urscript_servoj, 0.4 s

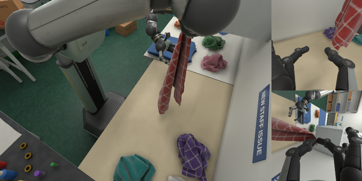R joints 127 20 -111 49 -43 88 66, 619 -30 1370, -22 84 -50, -16 48 86, 0, tips 0 -10 143, 23 78 145, 0 7 144, -23 77 145. L joints 80 77 -103 137 2 -32 170, 551 162 1018, 81 -47 -35, -50 -86 0, 40, tips 0 30 145, 23 -102 129, 0 -28 146, -23 -100 131. Torso joints 707. Base. Camera 689 -464 1592, -32 49 -81, 87 49 -4
servoj([2.2207, 0.3504, -1.9430, 0.8532, -0.7533, 1.5307, 1.1570]) # right
rq_move(255) # right
set_thumb([0.000, -0.010, 0.143]) # right
set_index([0.023, 0.078, 0.145]) # right
set_middle([0.000, 0.007, 0.144]) # right
set_ring([-0.023, 0.077, 0.145]) # right
servoj([1.3883, 1.3402, -1.8062, 2.3983, 0.0368, -0.5638, 2.9600]) # left
rq_move(175) # left
set_thumb([0.000, 0.030, 0.145]) # left
set_index([0.023, -0.102, 0.129]) # left
set_middle([0.000, -0.028, 0.146]) # left
set_ring([-0.023, -0.100, 0.131]) # left
set_torso([0.707])
set_base([0.000, 0.000, 0.0000])

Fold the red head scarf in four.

servoj([2.2507, 0.3152, -2.0536, 0.8296, -0.6038, 1.6240, 1.0479]) # right
set_thumb([0.000, 0.009, 0.133]) # right
set_middle([0.000, -0.021, 0.127]) # right
set_index([0.023, -0.103, 0.130]) # left
set_middle([0.000, -0.028, 0.147]) # left
set_ring([-0.023, -0.104, 0.128]) # left
set_base([0.000, 0.000, 0.0001])
